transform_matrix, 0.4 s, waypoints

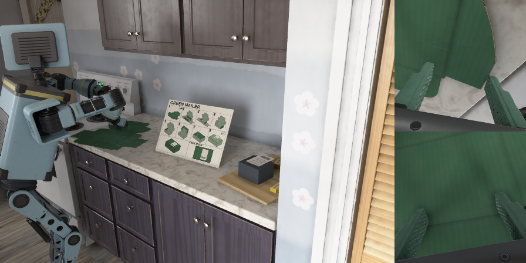R 576 105 18, 62 31 -72, 45 -89 0, 84. L 588 275 45, 27 5 -96, -45 89 -8, 65. Base. Camera -346 -1856 765, 57 74 -35, 78 -62 -3
right matrix: 0.644 0.451 0.618 0.576 0.326 -0.892 0.312 0.105 0.693 0.000 -0.721 0.018; gripper: 0.084
left matrix: -0.851 -0.450 0.269 0.588 -0.455 0.889 0.046 0.275 -0.260 -0.084 -0.962 0.045; gripper: 0.065
base: 0.000 0.000 0.000

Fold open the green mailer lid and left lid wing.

right matrix: 0.661 0.453 0.598 0.576 0.333 -0.891 0.307 0.106 0.673 -0.004 -0.740 0.002
left matrix: -0.852 -0.445 0.275 0.584 -0.455 0.890 0.030 0.288 -0.258 -0.100 -0.961 0.023; gripper: 0.063
